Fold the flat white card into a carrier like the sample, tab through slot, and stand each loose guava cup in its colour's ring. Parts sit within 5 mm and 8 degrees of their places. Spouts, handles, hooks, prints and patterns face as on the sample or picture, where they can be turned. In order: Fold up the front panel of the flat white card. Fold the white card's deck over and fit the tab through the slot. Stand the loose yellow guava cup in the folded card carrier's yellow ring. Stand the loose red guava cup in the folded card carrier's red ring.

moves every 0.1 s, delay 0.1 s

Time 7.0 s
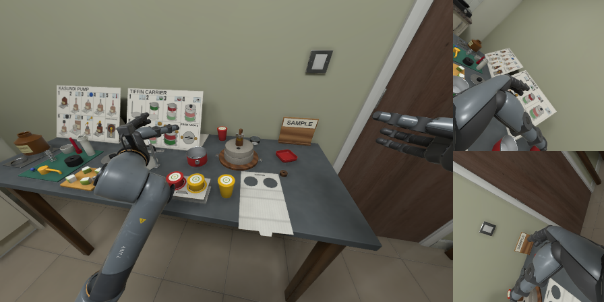C534 R583531327450504587580540545096t517487622i529606624m506607625r482607621e620588230 L449545361545500589589505455096t517513622i529394624m506393625r482393621e423620262

hold
Rt507504501i500503499m500501500
Rt537526501i501512494m500509498r500504499
Rt558557488i503527483m500525493r499513495
Rt552582468i504532476m500533487r497528485
Rt514590453i503525480m500531484r497531480
Rt485567461i502513488m500522484
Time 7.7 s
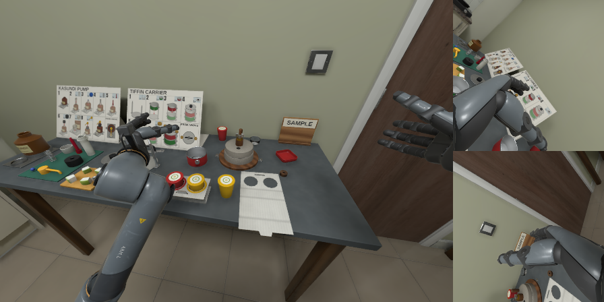C534 R583531327450504587580540545066t581551605i532632608m506635616r480627613e620588230 L449545361545500589589505455096t517513622i529394624m506393625r482393621e423620262

Ri501506494r499511490
Ri501504495m500506493r500504495
Rt493504498m500503497r500503496
Ri500500499r500500499 Lm500502500
Ri500504495r500499500 Lm500519499r501511502
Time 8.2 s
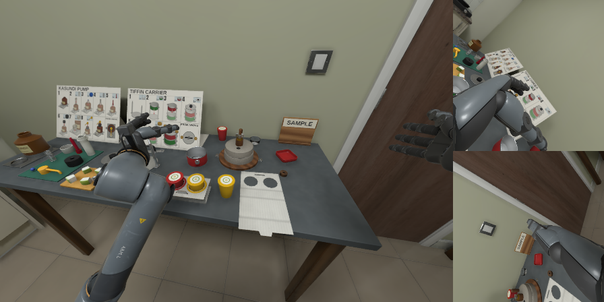C534 R583531327450504587580540545027t559603574i533639602m506653601r478642600e620588230 L449545361545500589589505455096t517513622i529394624m506393625r482393621e423620262

Rr500499500 Lm500544486r504542495
Rr500504495 Li500501500m500556464r505564468
Lm500544457r504554450
Lm500520467r501527455
hold
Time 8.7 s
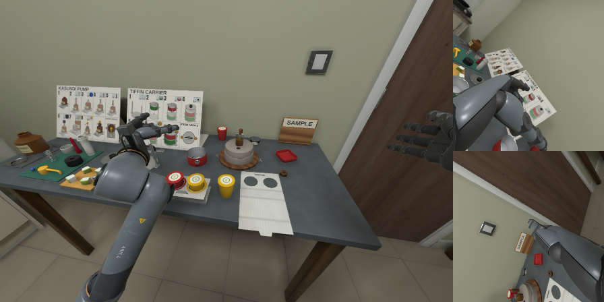C534 R583531327450504587580540545027t558603574i533640600m506653601r479641601e620588230 L449545361545500589589505455072t517513622i529395624m506454587r487459584e423620262

Ri500499500r500499500 Lm500502493r500501492
Ri500503496r500503496 Li500501501m500501496r500499495
R501502502499501505500 L509500500500502503500t500494502i499511502m500500497
R503505505498502512500 L523501499499506508500t500489502i498517500r500499497
R505507507497502517500 L531501499499508512500t500488502i499514499
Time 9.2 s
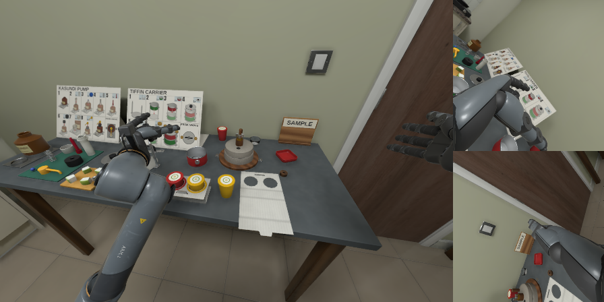C534 R583531327450503587579543544027t558603574i533639601m506653601r479641602e620588231 L450545361547501589588507454069t517512622i529397624m506457576r487460568e423620262

R506508508496502518500 L532502498499509513500t500489500i499510493e489493507
R505508508496503518500i500499500r500499500 L531502497500509513500t500490494i499510486e488492507
R504508508496503517500i500503496r500503496 L531503496500509512500t500491491i499511486e491492506
R503509507495503517500 L530503495500509512500t500489485i499510490e492492507
R504510507495504517500 L530504494500509513500t500489488i499510497e492492507
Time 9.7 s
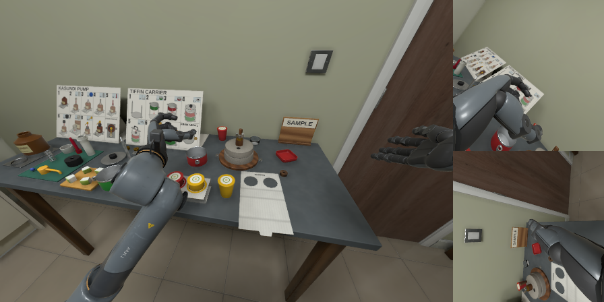C534 R586535332455493589562569537026t558603574i533638602m506653601r479639603e619590233 L468547359558515580576525440038t517493620i527421612m506456575r487460567e419616266

R504510507495504517500 L530505494500509513500t500489492i499510499e492492507
R503510507495504517500i500499500 L529505493501508513500t500490497i499512500e493492508
R503511508495504517500r500499500 L527506492501508513500t500490499i499505500e493492508
R503511508494505517500i500503496r500503496 L527507492501508513500t500490500i499505500e493492508
R503512507494505517500 L526507492501508512500t500492500i500503500e493491508
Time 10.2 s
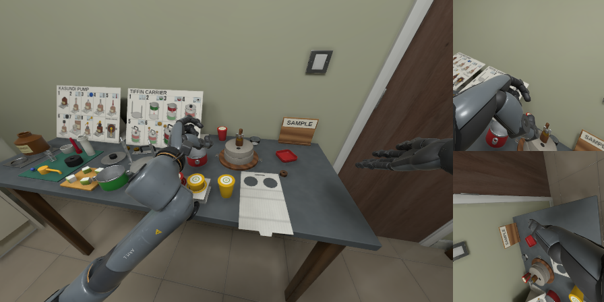C534 R588541336465488593538589525026t558603574i533638603m506653601r479641601e619590236 L485551355564530571557543430015t517478608i525436609m506456575r487460567e415612270

R502512506494505516500 L525507491502508512500t500494500
R502512506494505516500 L524508490502508513500t501500498i500506497m500500499r500500499
R502513507493505516500 L524509490502508513500t500503500i500501500r500499500
R501513507493505516500i500499500 L523509490502508513500t500499500
R501514506493506515500i500503496r500499500 L522510489502508513500t500498500r500500501
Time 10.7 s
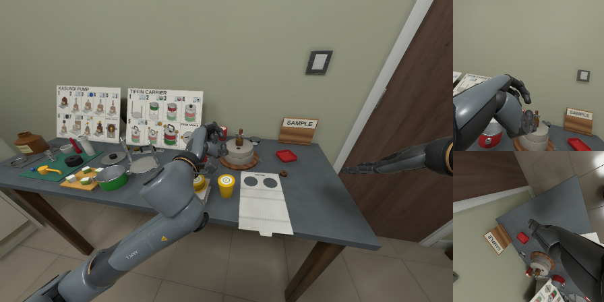C534 R590548340478491597509599511027t558603574i533640600m506653601r478641601e619591238 L499556350565543562534557425006t518471607i525442607m506456575r487460566e412607274

R500514505492506515500r500503496 L522510488502508513500t501493497i500506497m500500499r500500499e494488510
R500514505492506515500 L521510488502508513500t500498500i500499500m500500501r500501500
R499515505492506515500 L519511489503508512500m500500501
R499515505492507515500 L519511489503508512500r500500501
R499515505492507515500i500499500 L518512488503508513500
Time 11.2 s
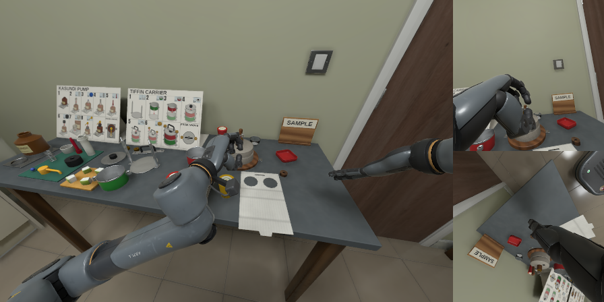C534 R591556343491501600480598497027t558603574i533640600m506653601r479641601e619591241 L511562344561556555508566425002t518467607i525441608m506456575r487460566e410601279

R498515504491507514500i500503496 L517512488503508513500
R498515503491507514500 L516512488503508512500
R497515503491507514500 L515512487503508512500
R497516503490507514500 L514512487504508513500e497486510
R497515503490507513500r500499500 L513513488504508513500e497485510
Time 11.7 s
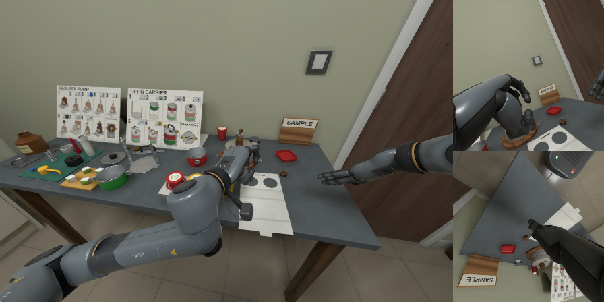C534 R590566346504519598450585485027t558603574i533640600m506653601r478641601e618592244 L521570336553568550477568431004t518468608i525439609m506456575r487460567e409594285

R496515503490508513500i500499500r500503496 L512513488503508512500e499487508
R495515502490508513500i500503496 L512513488503508512500e500488508
R495516501489508512500 L511514488504508512500e500488508
R495516501489508512500 L510514488504508512500
R495515500489509512500 L509514488504508512500
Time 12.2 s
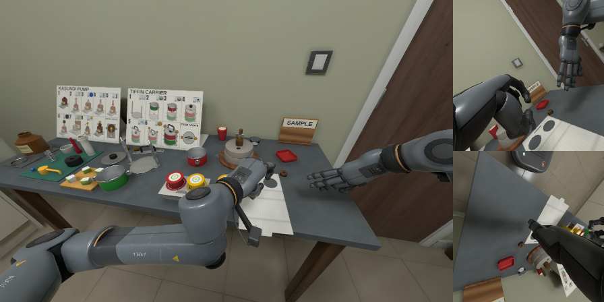C534 R588576347511540591428566479027t558603574i533640600m506653601r479641601e618592248 L527578330543576549452565441004t518468608i525439609m506456575r487460567e409587290

R495515500489509511500i500499500 L508514488504508512500
R494515500488509511500 L507514488504508512500
R493514499488509511500i500503496 L506514488504508512500
R493514499488509510500 L505515489504508512500
R493514499488509510500 L504515489504508512500
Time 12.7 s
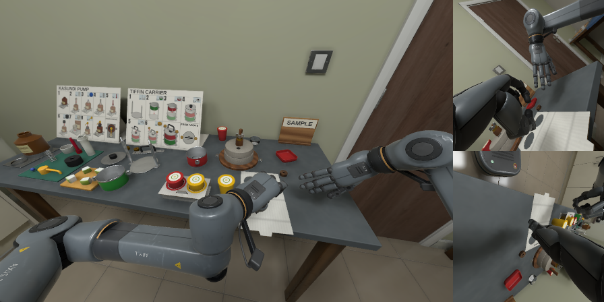C534 R585584346515560579414547481026t558603574i533637603m506653601r478641601e618592250 L530585324533580549432557454004t518468608i525439609m506456575r487460567e410583293

R493514498488509509500e496504508 L503514488505509512500
R492513497487509509500 L503514489504509512500
R492513498487509509500i500499500 L502514490504508512500
R492513498487510508500i500503496 L501515490504508512500e502485507
R492512497487510508500 L500515489504509511500e502484506
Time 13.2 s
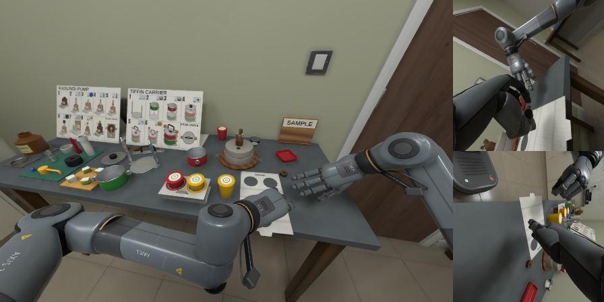C534 R580593344515581556404525490026t558603574i533638602m506653601r478641601e616593255 L532594317521582553413540472004t518468608i525439609m506456575r487460567e412574297

R492511496487510507500r500499500 L499515490504509511500
R492512496486510507500r500503496 L498515491504509512500
R492511497486510507500 L498514491504509512500
R492510497486510506500i500499500 L497514491504509511500
R492510496486510506500i500503496 L496514491504509511500
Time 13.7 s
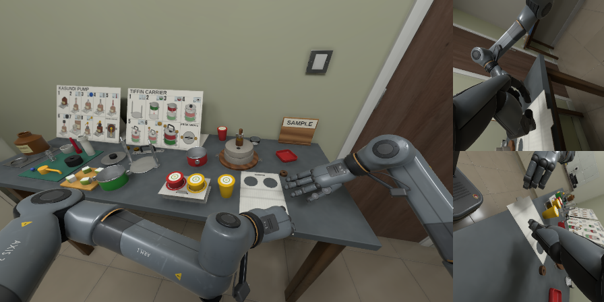C534 R576599342512594533401512503027t558603574i533640600m506653601r479640602e615594258 L531601313513582556403523489004t518468608i525439609m506456575r487460567e413568300

R493507496490508504500 L496511494503506508500
R497503498 L498505497501503504500
hold
R500500500
Ri500499500
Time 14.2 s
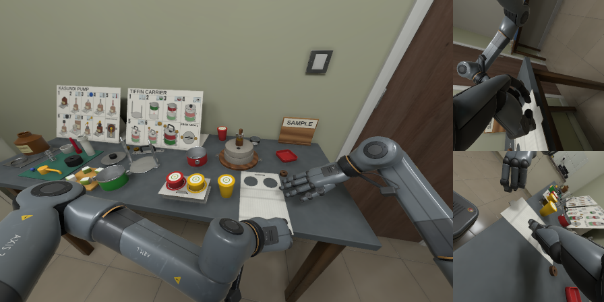C534 R574603340509598518401507513027t558603574i533640600m506653601r478641601e615594259 L530606310508581559401511499004t518468608i525439609m506456575r487460567e414565301

R499509501i500503496 L500505500
R498523501 L499514501
R498529500 L498519501
R499526500 L498520502
R500520500500500500500i500499500 L498519503
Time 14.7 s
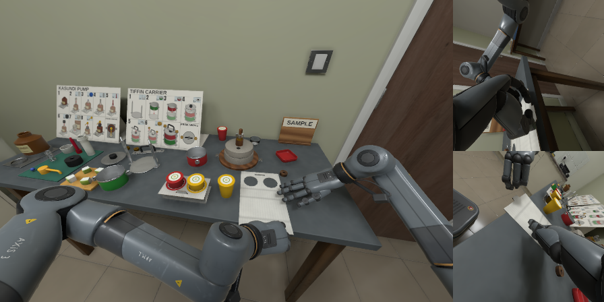C534 R573612340509598518401507512027t558603574i533640600m506653601r478641601e613597256 L529612310508581559401511499004t518468608i525439609m506456575r487460567e413570299

R502516500e496507495 L499516504
R503514500i500503496e496507496 L500514507
R503516499r500499500 L501512509
R503516500i500498502m500501499r500503496 L501508507
Ri500499500 L500503504
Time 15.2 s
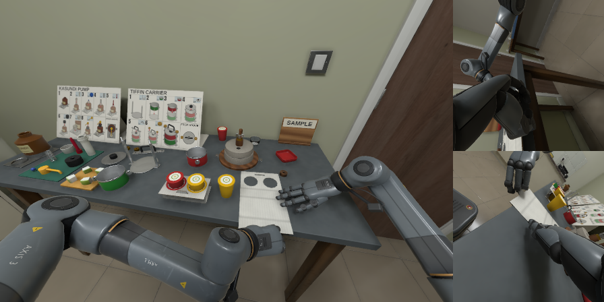C534 R574618341506598519401503513030t558603574i533644595m506655599r479641601e612600254 L529620314508581559401511499004t518468608i525439609m506456575r487460567e413574298

R500510499i500497503m500498502 L500501502
Ri500496503
Ri500496503m500497503
R500509500i499496503m500495505 L500500503
R500511500 L499499504
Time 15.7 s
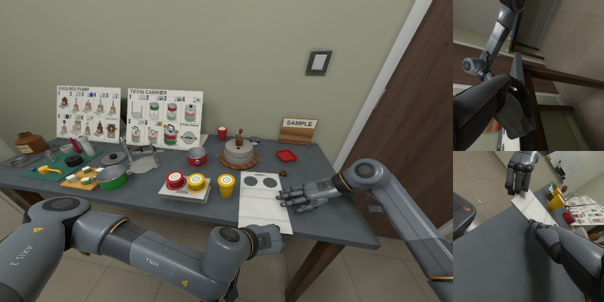C534 R574619341503598519401501513031t558603574i534645593m506656597r478641601e611601253 L529620314509580559401511499004t518468608i525439609m506456574r487460567e413574298

R500511500i500496502r500499500 L499496505
Rm500493509r500502497 L500492503499500500500e499492502
Ri499495505m500491510 L500489501498500500500e500488503
Ri499495506m500491510r500503496 L500487501497500500500e500484504
Ri499495507m500491510r500503495 L500484503496500500500
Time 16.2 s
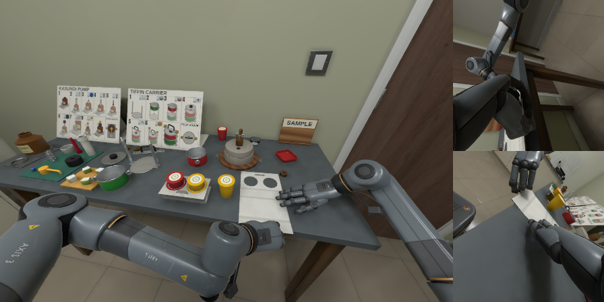C534 R574619341503598520401501513031t558603574i534645591m506656597r478641601e611601253 L529617315508582557401511499004t518468608i525439609m506456575r487460567e412569300

Rm500490511r500504495 L501482505496500500500
Ri499494508m500490512r500504494 L501482509496500501500
Ri499493509m500489512 L501483513495500501500t499500499
Ri499493509m500490512r500503496 L502486517494500501500
Ri499493509m500491510r500503496 L503490521494500501500
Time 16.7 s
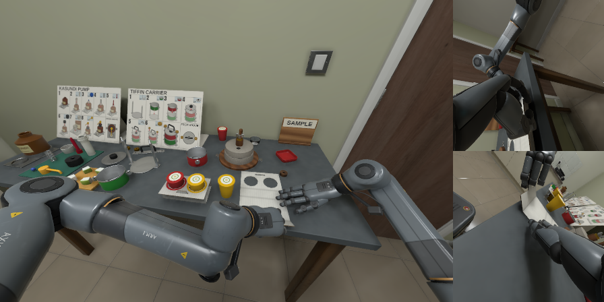C534 R574619341503598520401500513031t558603574i534646592m506655598r478643599e611601253 L529607319508586550401510498005t518469608i525439609m506456575r487460567e412558301

Ri499493509m500491511 L503495524492500501500
Ri499492509m500489512 L503500524490500501500t498499499
Ri499491510 L503506522489500501500t498499500
Rm500488512 L502510521489500501500
Ri499491510 L502513518488499502500
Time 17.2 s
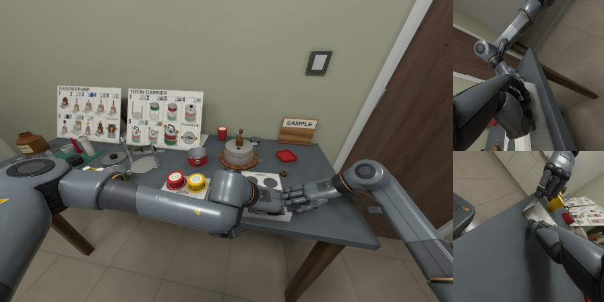C534 R574619341503598520401500513030t558603574i534644594m506655599r478643599e611601253 L531606329506593537400508497004t517468606i525439609m506456575r487460567e415551303

Ri499493509 L502514515489499502500
Ri499492509m500489512 L502514511491500501500
R502511500i499491510m500488512 L501512508493500500500t500501501e506497502
R501509500i499492509 L501508505495500500500e506499502
R501507500i499491510 L501505503t501501501e502502501
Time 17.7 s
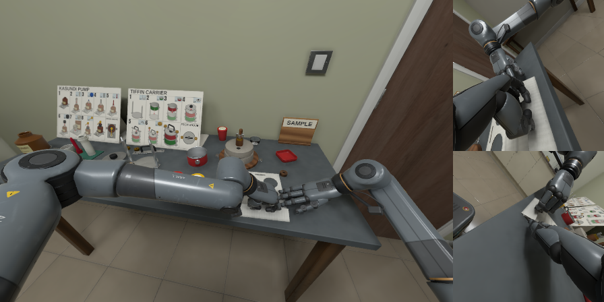C534 R574618341502598520401500513029t558603574i533644595m506654600r478643599e611601253 L531613336504598518400505495003t516467607i525439609m506456575r487460567e421547305

R501506500 Lt501501501e500499500
R501506500m500489511 L500503502
R501505500i499493507 Lt501501502
R501504500 L500502501
R502504500m500491509 Lt500502502
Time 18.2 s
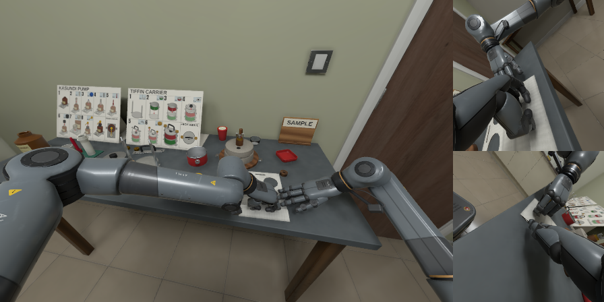C534 R573617341504598519401502513026t558603574i533641598m506651604r478643599e612600254 L531613336504598517400505495003t517467607i525439609m506456575r487460567e421547305

R502504500m500492508
R502504500m500493507
Ri499496504
Rm500493507 Lt500503502
Ri499497503m500493506
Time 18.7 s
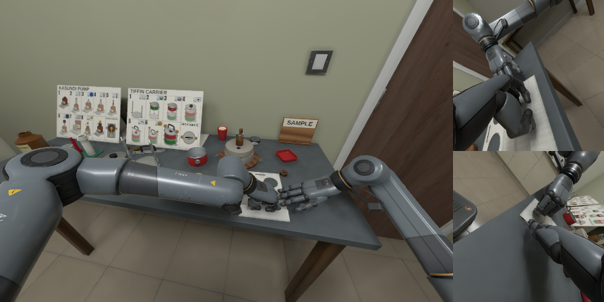C534 R573616340506598519401503513026t558603574i533640599m506650604r478643599e612600254 L531613336504598517400505495003t518467607i525439609m506456575r487460567e421547305

Lt499504502
R502504501i500498502 L501501504t500511502i501494500
Ri500498502m500495505 L501497509t500514501i501492500
R502502500i500499501 L502494514t499514501
R501501500 L502493515499500500500t499510500
R501499500i500499501m500496504 L503491518497500501500t499505500
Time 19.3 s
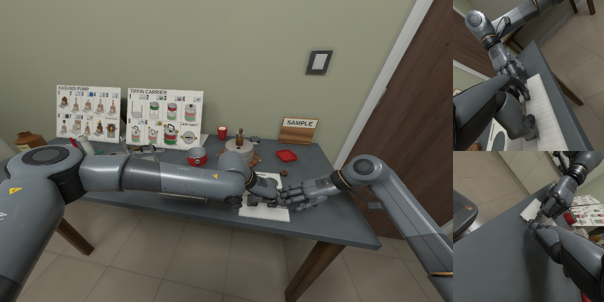C534 R573616340507598519401505513026t558603574i533641599m506650604r478643599e612599255 L532611340504599517400505495021t517481609i526432609m506456575r487460567e423546305

R500496500i500499500m500497503 L504490523495500501500t500498499
R501492499499500498500i500500499m500498502r500502497 L504491527494501501500t500494499
R503488496498500499500i500502498r500503496 L504493530494501502500t500494499
R503488490495500500500m500503497r500502497 L504497532495500502500t500496500
R503494482491501500500i500502499m500505495r500503496 L504501534496500501500
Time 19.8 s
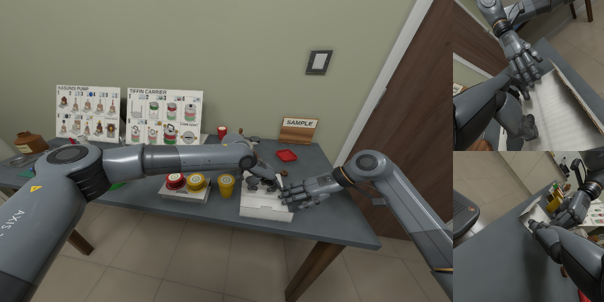C534 R574611338508599515401506512025t558603574i533642597m506648606r478643599e614597255 L534607355501600506400502495017t517477608i526431609m506456575r487460567e433549308

R503498478489501501500i500501499 L504503535496500500500e531511504
R503500477489501501500 L504503536497500500500t500499500e537508503
R502500483492501501500e505494493 L503503526498500501500
R501500493 L501501511
R500499498 L499499503
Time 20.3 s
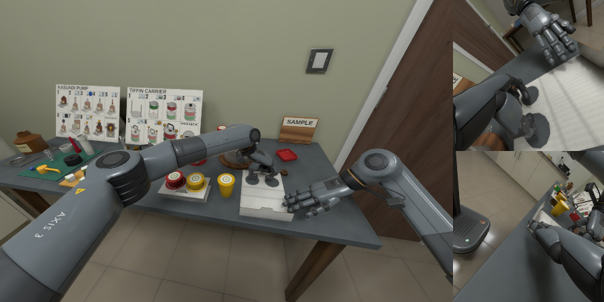C534 R575611328507600500401507513028t558603574i533643597m506653602r478643599e615595252 L535609369500600500400500496016t517476608i526431609m506456575r487460567e447553308

hold
hold
hold
R501509499 L503508501500501500500
R501517498500501500500 L504514502
